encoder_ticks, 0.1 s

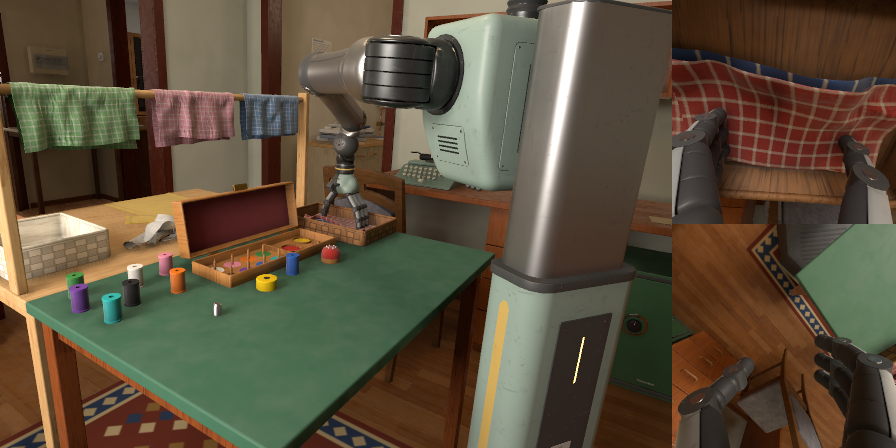R joints 124 56 -122 132 -76 12 73, 401 -269 170, -1 1 -100, 1 100 1, 69, tips 0 -44 145, 23 43 146, 0 43 147, -23 43 146. L joints 94 6 -121 62 -64 17 3, 632 78 25, 0 0 -100, 83 56 0, 126, tips 0 73 145, 23 -72 147, 0 -72 147, -23 -72 147. Torso joints 715. Base. Camera -614 621 389, 89 -37 -27, -37 -93 4
3463,2687,661,3551,1187,2189,2874,69,0,-44,145,23,43,146,0,43,147,-23,43,146,3117,2121,669,2752,1325,2247,2078,126,0,73,145,23,-72,147,0,-72,147,-23,-72,147,715,0,0,2048

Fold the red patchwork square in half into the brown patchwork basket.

3464,2688,661,3552,1187,2189,2875,70,0,-44,145,23,43,146,0,43,147,-23,43,146,3125,2124,673,2760,1318,2245,2082,126,0,73,145,23,-71,147,0,-71,147,-23,-71,147,715,0,0,2048
